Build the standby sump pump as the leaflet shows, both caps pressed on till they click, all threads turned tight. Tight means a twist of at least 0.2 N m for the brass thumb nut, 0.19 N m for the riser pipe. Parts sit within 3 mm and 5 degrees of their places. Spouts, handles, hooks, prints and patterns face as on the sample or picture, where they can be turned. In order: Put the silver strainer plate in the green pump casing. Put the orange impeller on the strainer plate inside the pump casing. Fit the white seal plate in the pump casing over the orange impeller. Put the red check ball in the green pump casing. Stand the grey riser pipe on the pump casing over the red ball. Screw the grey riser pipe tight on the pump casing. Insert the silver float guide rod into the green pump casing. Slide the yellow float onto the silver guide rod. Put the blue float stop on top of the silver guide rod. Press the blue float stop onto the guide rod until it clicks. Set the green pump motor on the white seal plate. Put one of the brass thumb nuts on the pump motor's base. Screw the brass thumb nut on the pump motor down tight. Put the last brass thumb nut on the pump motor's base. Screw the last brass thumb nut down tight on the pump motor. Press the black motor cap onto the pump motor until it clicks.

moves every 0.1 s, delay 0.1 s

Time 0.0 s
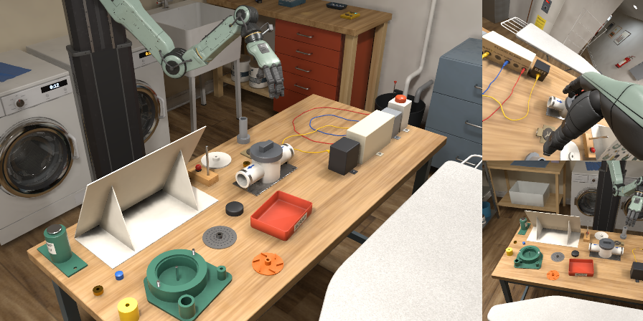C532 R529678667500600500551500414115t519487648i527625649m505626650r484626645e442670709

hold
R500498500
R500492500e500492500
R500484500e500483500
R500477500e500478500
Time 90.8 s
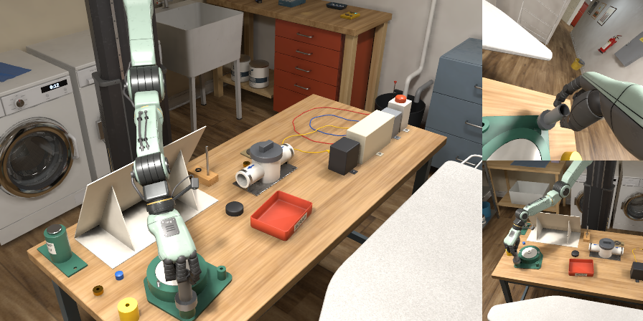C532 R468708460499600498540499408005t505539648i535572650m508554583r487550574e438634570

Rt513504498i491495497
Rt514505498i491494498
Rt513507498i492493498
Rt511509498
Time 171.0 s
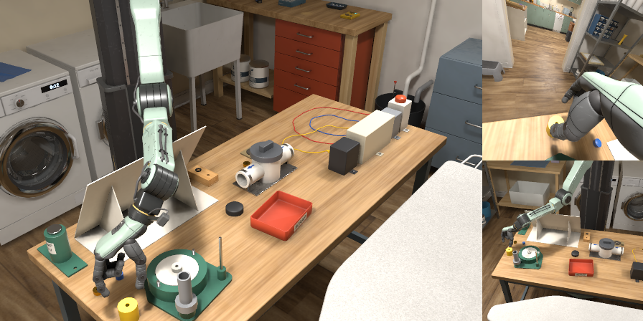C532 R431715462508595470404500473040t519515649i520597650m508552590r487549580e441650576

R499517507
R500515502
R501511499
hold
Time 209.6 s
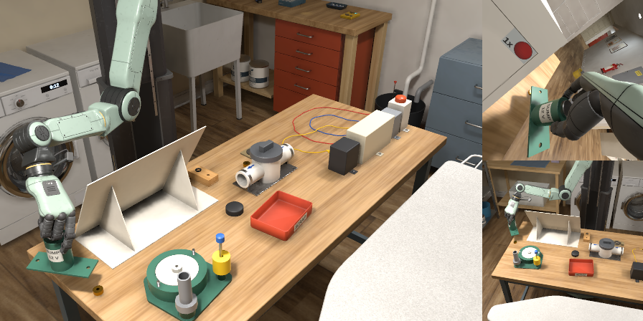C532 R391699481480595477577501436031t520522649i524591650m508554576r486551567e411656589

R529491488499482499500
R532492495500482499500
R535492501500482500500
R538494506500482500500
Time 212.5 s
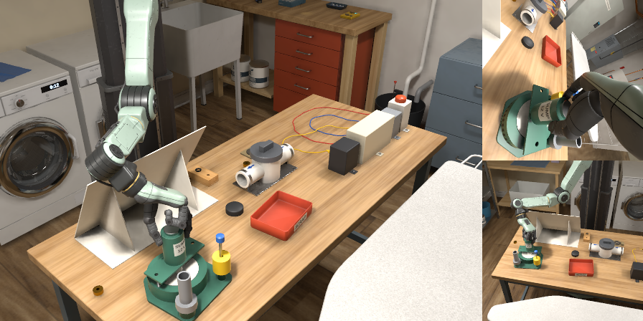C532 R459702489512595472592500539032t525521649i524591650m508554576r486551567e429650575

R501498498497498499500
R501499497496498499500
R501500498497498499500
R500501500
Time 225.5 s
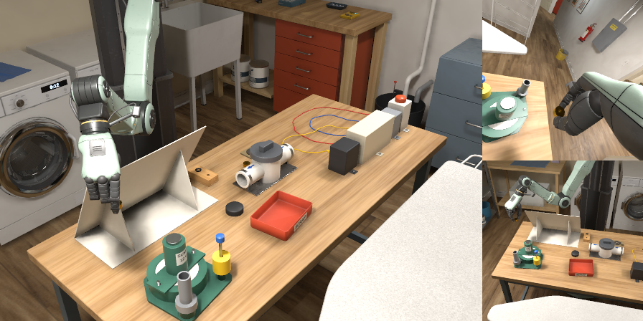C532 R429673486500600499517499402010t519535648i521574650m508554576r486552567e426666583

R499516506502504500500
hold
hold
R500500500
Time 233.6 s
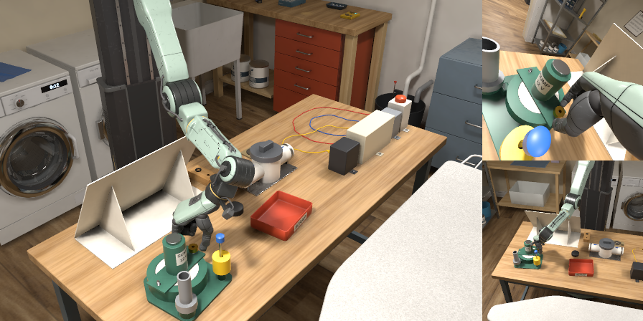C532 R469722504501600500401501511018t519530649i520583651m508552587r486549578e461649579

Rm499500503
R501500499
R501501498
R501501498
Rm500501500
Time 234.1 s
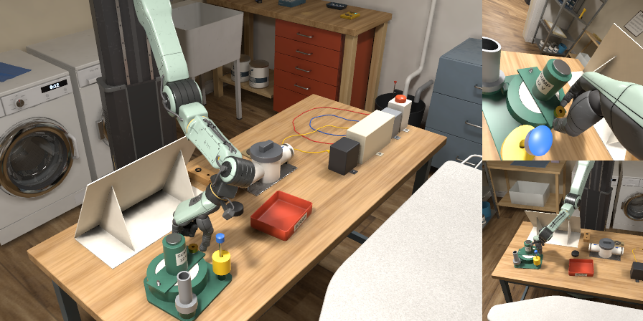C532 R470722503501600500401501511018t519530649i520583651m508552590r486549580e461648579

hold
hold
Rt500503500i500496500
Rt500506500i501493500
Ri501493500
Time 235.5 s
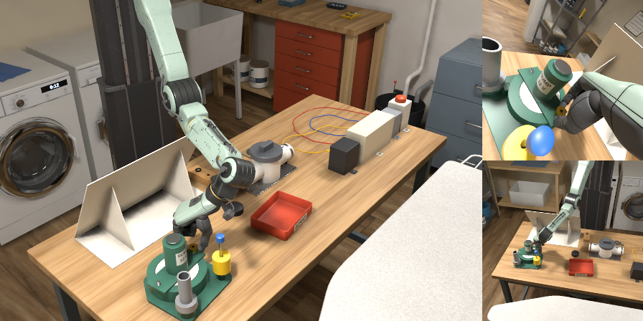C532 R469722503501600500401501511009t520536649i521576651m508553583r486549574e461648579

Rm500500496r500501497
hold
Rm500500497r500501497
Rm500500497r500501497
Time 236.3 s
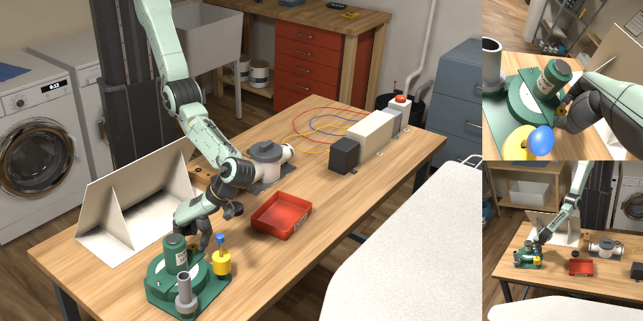C532 R469722503501600500401501511010t519536649i521576651m508554575r486551567e461648579

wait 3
Rt501507498i501493498m500500501r500500501
Rt500498500i500502500m500500502r500499502
Rt499495500i500505500m500500503r500499503
Rt495496500i505504500m500500503r500499503
Rt488500500i511499500m500500503
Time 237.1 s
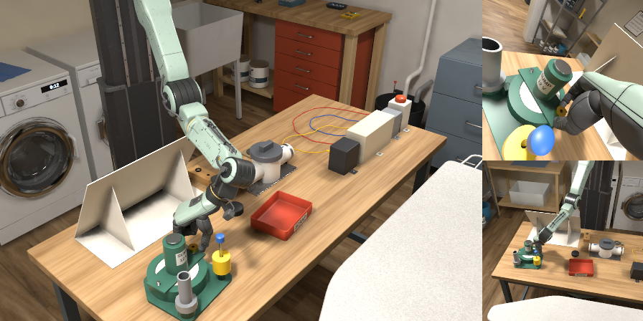C532 R470722503501600500401501511016t517532649i523580651m508554579r486550571e461648579

Rt484506500i516494500m500499503r500500502
Rt485509500i513491500r500500502
Rt493509500i506492500m500500502
Rt502510500i498491499
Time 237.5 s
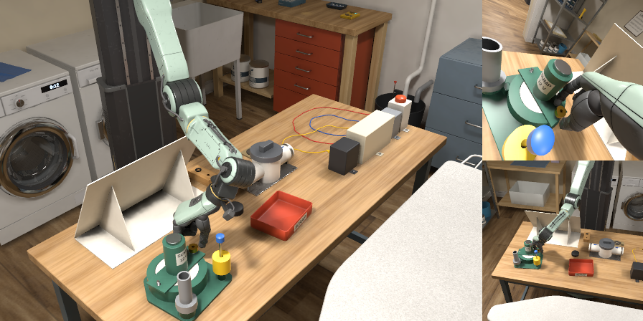C532 R470722503501600500401501511004t501539649i538572651m508553581r486550572e461648579

Rt508510499i495490498r500500501
Rt509506500i495493498m500500501
Rt508504500r500500501
Rt508504500i495495498
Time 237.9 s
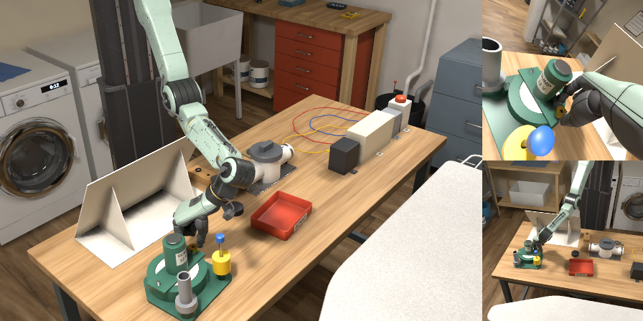C532 R469722503501600500401501511000t504543649i535570651m508554582r486550573e461648579

Rt509504499i494495498
Rt511503499i493495498m500500501r500500501
Rt512504498i493495497
Rt512505498i493494497
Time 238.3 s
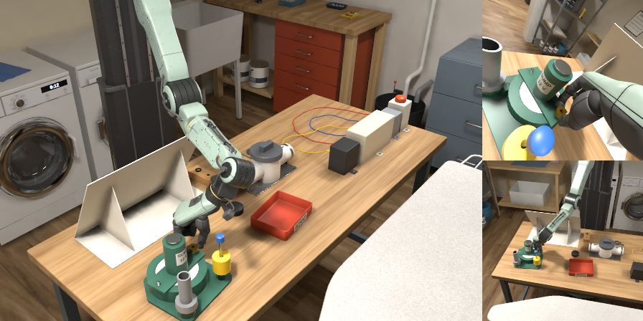C532 R469722503500600500401500511006t509539649i529574651m508554583r486550574e461648579

Rt512507498i494493497
Ri495492498
Rt505508498
Rt502504498i499495498
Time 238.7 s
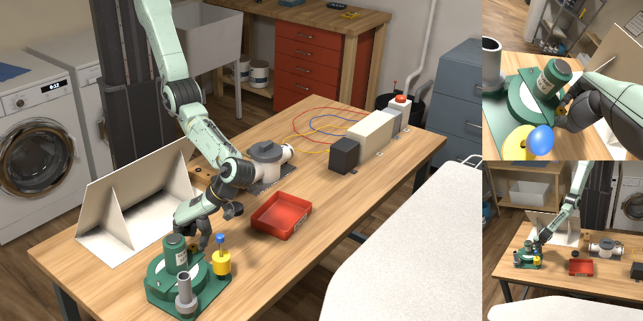C532 R470723503500600500401500511009t518537649i521577651m508554583r486550575e461648579

Rt501497499i500502499
Rt501495500i500504500
Ri500504500
hold
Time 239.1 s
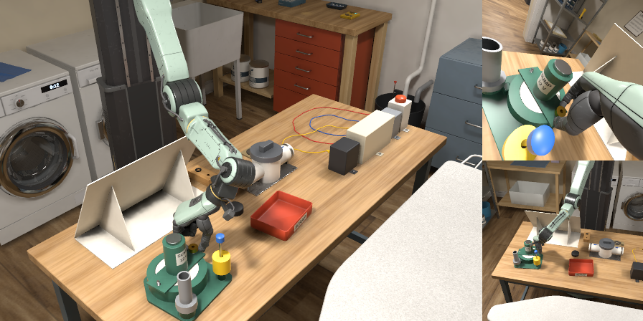C532 R470722503501600500401501511016t519532649i521580650m508554583r486550575e461648579

hold
Rt500499500
Rt500500499
Rt500499500m500499504r500499503
Ri499500500m500498505r500498505
Rt500500501i499498500m500499505
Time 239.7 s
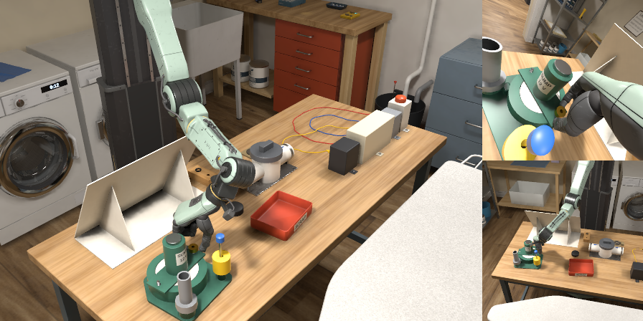C532 R470722503501600500401501511016t519531649i520581650m508552587r486549578e461648579

Rt500504500i500495500m500500503
Rt501506500i501493500
Rt500507500i501493500
Rt500506500i500498500
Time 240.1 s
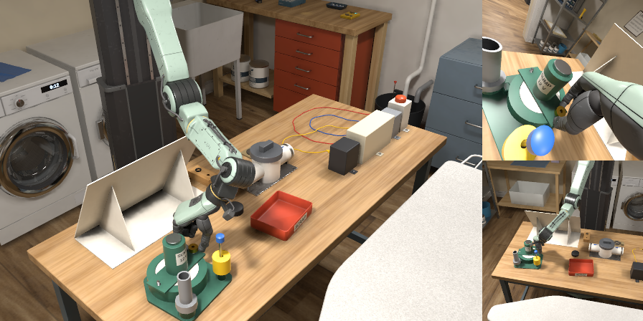C532 R469722503501600500401501511010t519536650i521577651m508552589r486548579e461648579

Rt500503499i501495499
Rt500506497i501491497m500500497r500501498
Rt501507497i502489497m500500496r500500496
hold
Rm500500496r500500497
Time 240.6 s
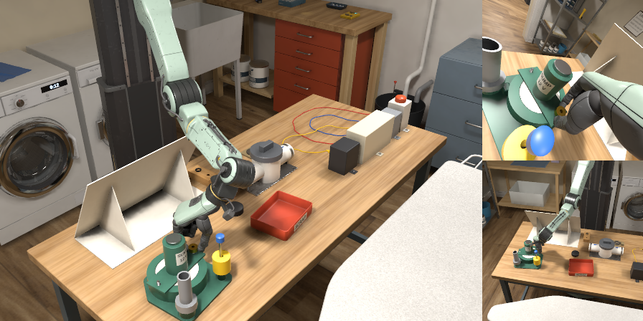C532 R469722503500600500401500511009t519536648i521576651m508553586r486549577e461648579

Ri501491498m500500496r500500497
Rm500500496r500500497
Rm500500496r500501497
Rm500500496r500501497
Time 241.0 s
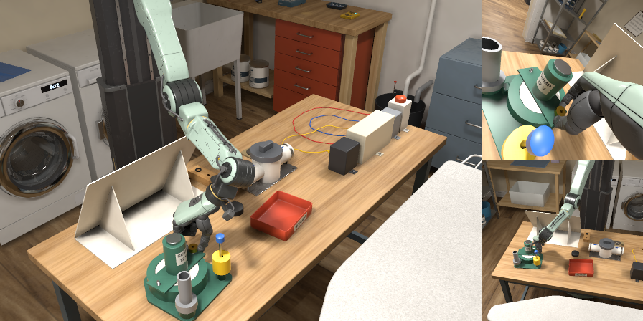C532 R469722503500600500401500511009t520536648i521576651m508553582r486548573e461648579

hold
Rm500500497r500501497
hold
Rm500501498r500501498
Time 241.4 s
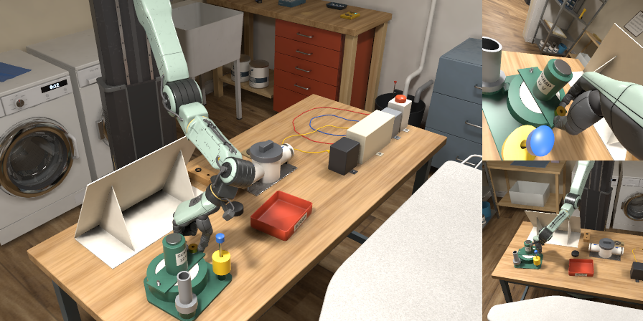C532 R469722503500600500401500511009t520536648i521576651m508553578r486550570e461648579

Rm500501498r500501498
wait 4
Rt501506499i501494499m500500501r500500501
Rt500497500i500503500m500500502r500499502
Rt499495500i501505500m500500503r500499503
Rt494496500i505503500m500500504r500499503
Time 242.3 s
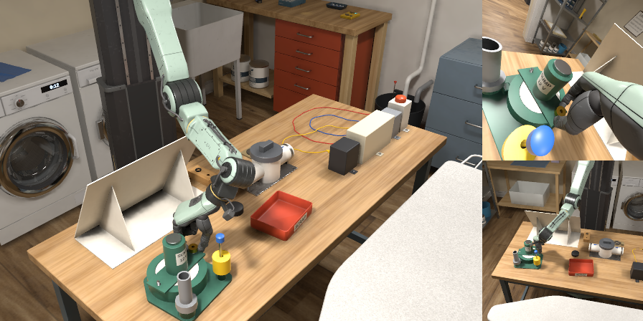C532 R469722503500600500401500511012t519535648i521578651m508554577r486551569e461648579

Rt488501500i512499500r500500503
Rt484507500i515493500m500500503
Rt486509500i513492500r500500502
Rt494509500i505491500
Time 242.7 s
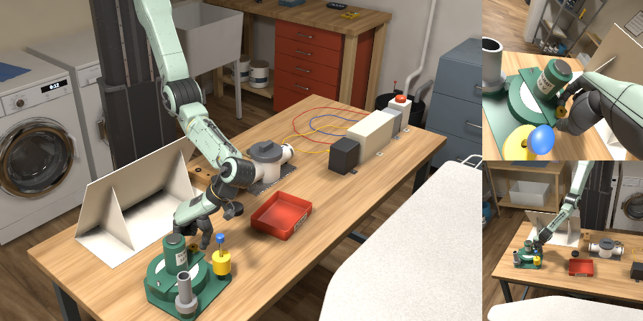C532 R470722503501600500401501511008t503537649i537575651m508554581r486550572e461648579

Rt503510500i498491499m500500501
Rt508510499i494490497r500500501
Rt509506500i495493498m500500501
Ri496495498m500500501
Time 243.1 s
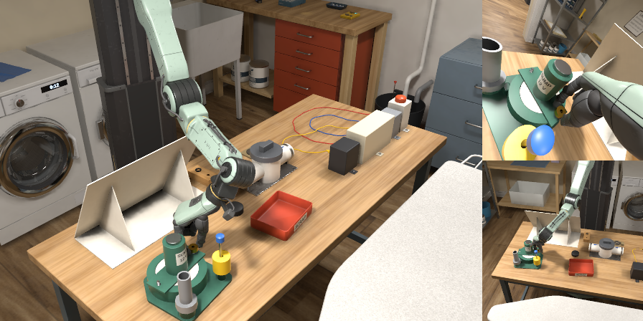C532 R470722503501600500401501511000t504544648i536569651m508554582r486550573e461648579

Rt508503499i495495498
Rt509503499i494496498r500500501
Rt511503498i493496497m500500501
Rt512504498i493495497
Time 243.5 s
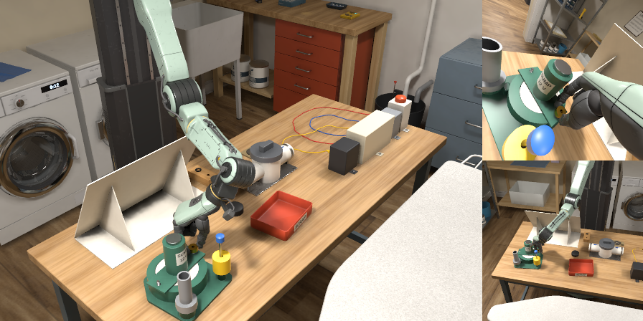C532 R469722503500600500401501511004t509540649i531573651m508554583r486550574e461648579

Rt512505498i493494498
Rt511506498i493493498
Rt510508498
Rt505499500i497500500
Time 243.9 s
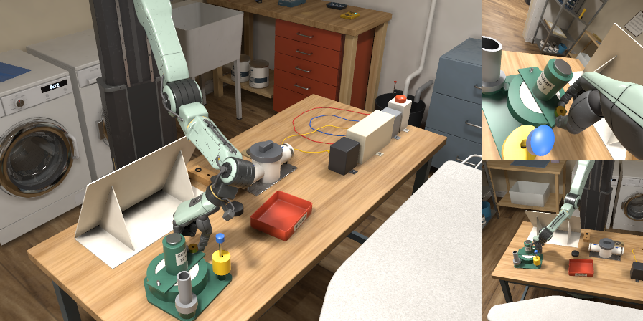C532 R469723503500600500401500511009t517536649i522576651m508554584r486550574e461648579

Rt503497500i499503500
Rt501495500i499505500
Rt497496499i502503499
Rt490499500i509500500
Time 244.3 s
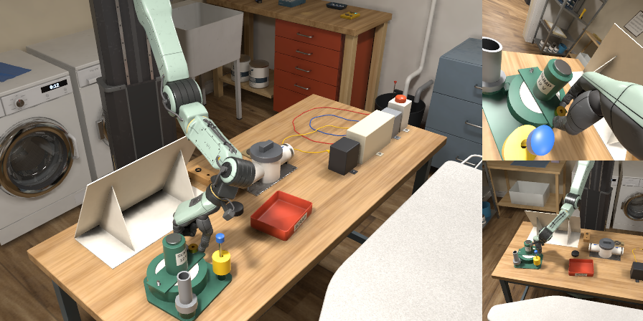C532 R470722503501600500401501511015t521533649i520579651m508554584r486550574e461648579

Rt483505500i515495500
Rt483509500i516492500
Rt490510500i509491500
Rt499510499i501491499
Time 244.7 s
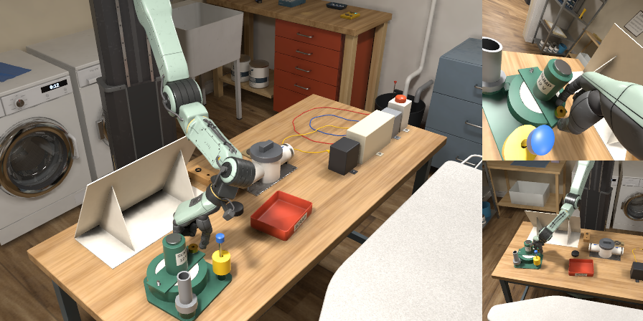C532 R470722503501600500401501511005t502539649i538573651m508554584r486550574e461648579

Rt506510499i495490498
Rt508509499i494491498
Rt508504500i495494498
Rt508503500
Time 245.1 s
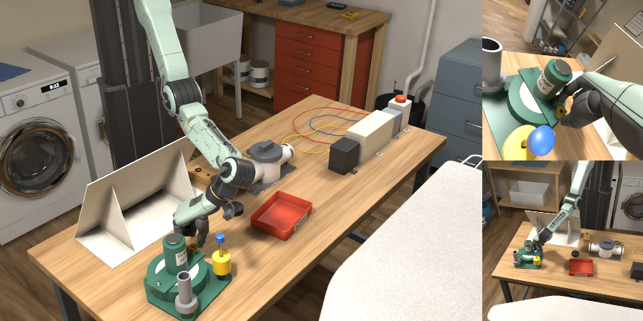C532 R469722503501600500401501511000t504544648i535569651m508554584r486550574e461648579

Rt510503499i495495497
Rt511503499i494495498
Rt512503498i492495497
Rt513505498i492494497
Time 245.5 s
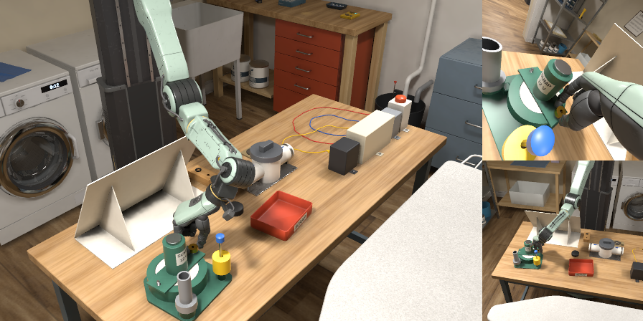C532 R469722503500600500401500511005t509539648i530574651m508554584r486550574e461648579

Rt513506498i493493497
Rt511508498i495492498
Rt508509498
Rt503498500i498501500
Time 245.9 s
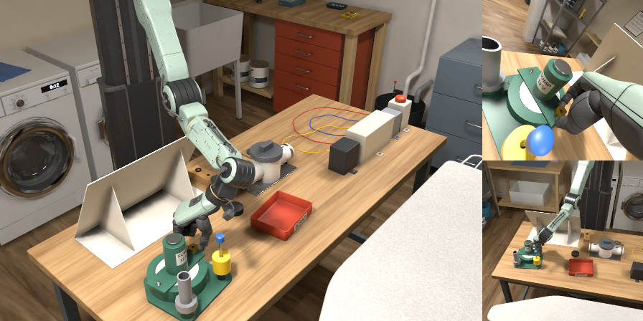C532 R469723503500600500401500511009t519536649i522576651m508554584r486550574e461648579

Rt502495500i499504500
Rt500495500
Rt493497500i506502500
Rt485503500i513497500
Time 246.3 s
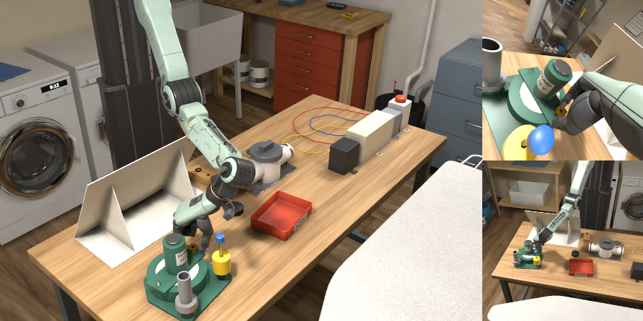C532 R470722503501600500401501511016t521532649i520580651m508554584r486550574e461648579

Rt482508500i517493500
Rt487510499i513491499
Rt495509499i504491499
Rt504509499i497491498
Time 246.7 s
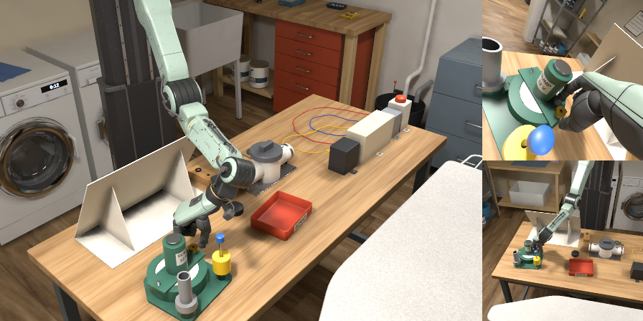C532 R470722503501600500401501511002t502541648i539571651m508554584r486550574e461648579

Rt508509500i494490498
Rt508505500i495494498
Rt507504500
Rt508503499i495496498
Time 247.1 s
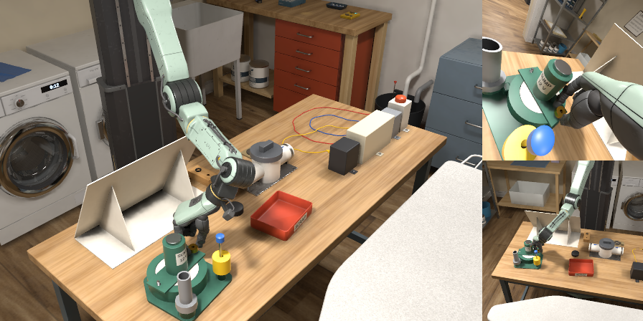C532 R469722503501600500401501511000t505544648i535569651m508554584r486550574e461648579

Rt509503499i494496498
Rt511503499i493496498
Rt512504499i493495498
Rt512505498i492494498
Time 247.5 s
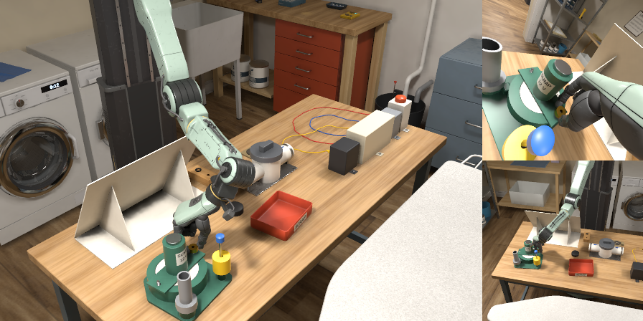C532 R469722503500600500401501511006t511539649i529574651m508554584r486550574e461648579

Rt511507498i493493498
Rt510508498
Rt505499500i498501500
Rt502496500i499504500
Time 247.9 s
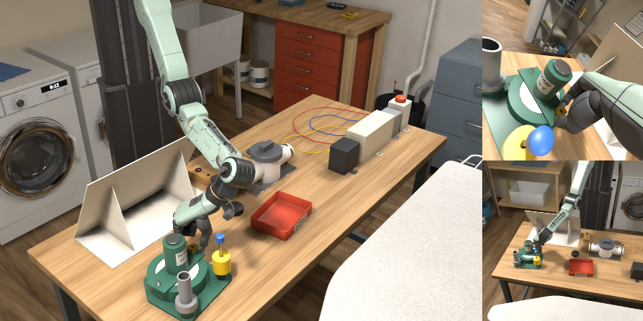C532 R469722503500600500401500511010t520536649i521576651m508554584r486550574e461648579

Rt501495499i500505499
Rt495497499i503503499
Rt488500500i510499500
Rt483506500i516494500
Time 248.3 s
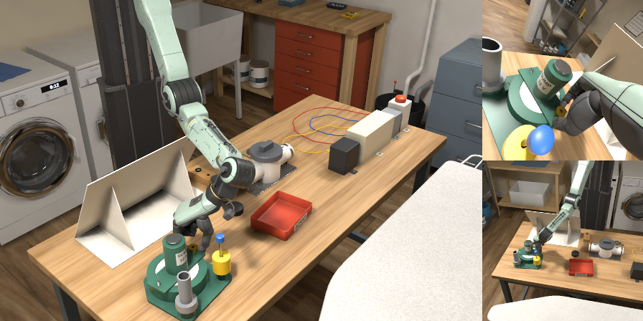C532 R470722503501600500401501511016t516532648i524580651m508554584r486550574e461648579

Rt484509500i515491500
Rt492510500i508491500
Rt501510499i500491499
Rt507510499i494490498
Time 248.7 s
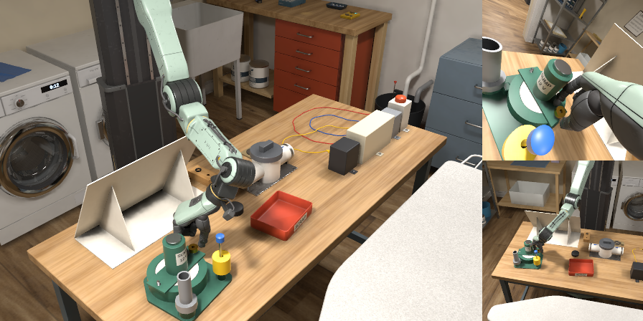C532 R470722503501600500401501511001t502542649i538570651m508554584r486550574e461648579

Rt509506500
Ri495494498
Rt508504500i495495498
Rt509503499i494495498
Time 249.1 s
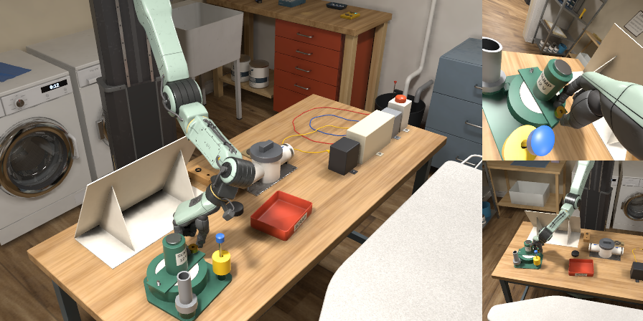C532 R469722503501600500401501511000t505543649i535570651m508554584r486550574e461648579

Rt511503498i493495497
Rt513504498i493495497
Rt513505498i493494497
R501500500t512507498i493492498
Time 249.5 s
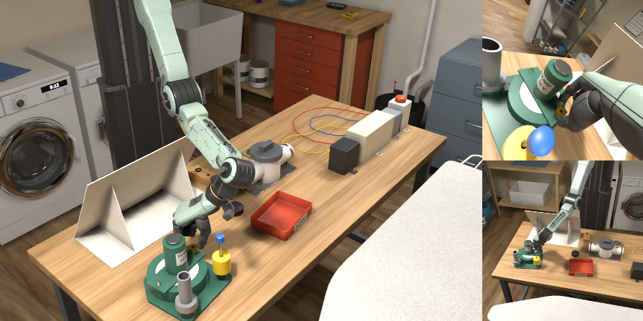C532 R469723503500600500401500511007t511538648i528575651m508554584r486550574e461648579

Rt510508498i495491498
Rt505499500i496500500
Rt503497500i499502500
Rt501495500i499504500
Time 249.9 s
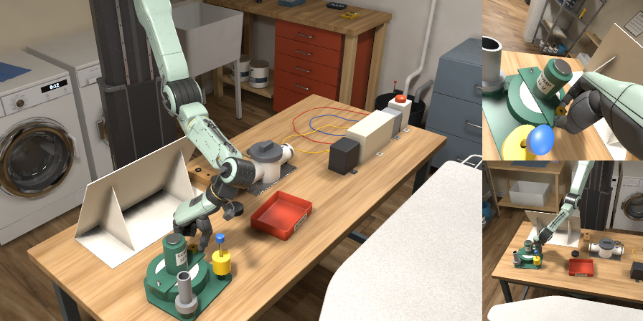C532 R470722503500600500401500511011t520535649i520578651m508554584r486550574e461648579

Rt498496499i501503499
Rt491498500i507501500
Rt484504500i514496500
Rt483508500i517492500
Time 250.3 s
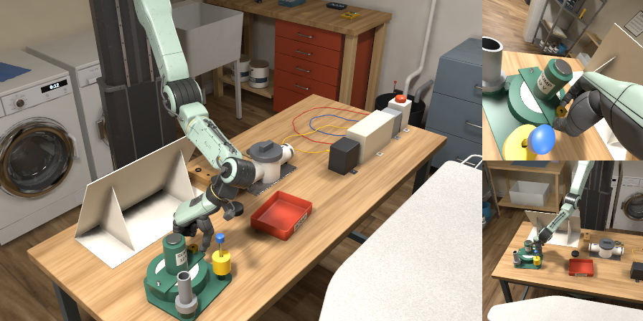C532 R470722503501600500401501511015t512532649i527580651m508554584r486550574e461648579

Rt488510500i511491500
Rt498510500i503491499
Rt505510499i496490498
Rt508510499i494490497
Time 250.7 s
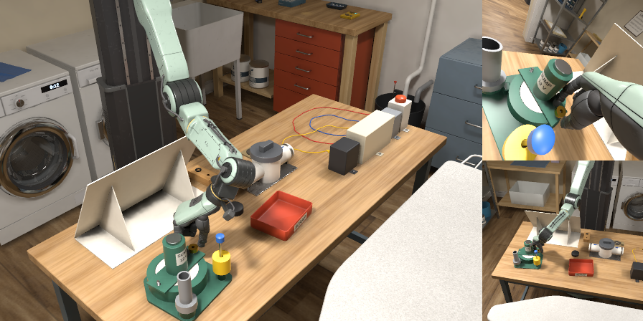C532 R470723503501600500401501511000t503544649i537569651m508554584r486550574e461648579

Rt508504499i495494498
Rt508503500
Rt509502499i495496498
Rt510503499i494496498
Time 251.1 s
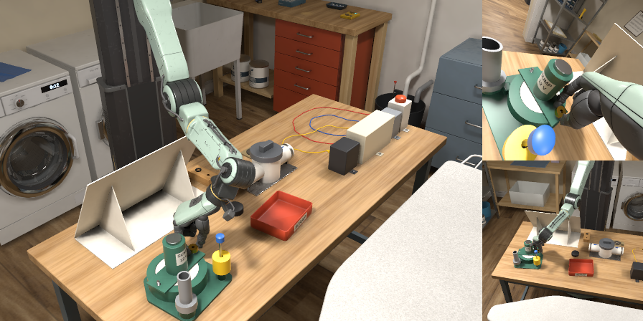C532 R469723503500600500401501511000t506542648i534570651m508554584r486550574e461648579

Rt511503499i493496498
Rt511504498i492495497
Rt511505498i492494497
Rt511507498
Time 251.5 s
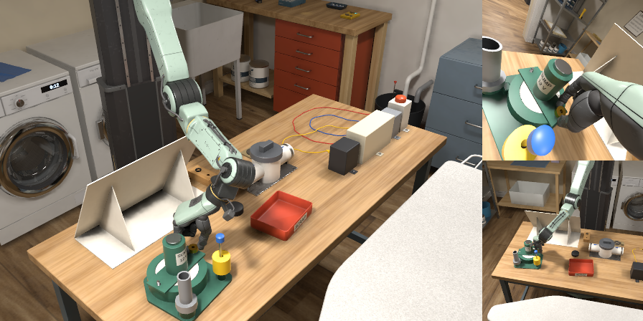C532 R469723503500600500401500511007t513538649i527575651m508554584r486550574e461648579

Rt509508498i497492498
Rt504498500i498501500
Rt502495499i498504500
Rt500495500i499504500
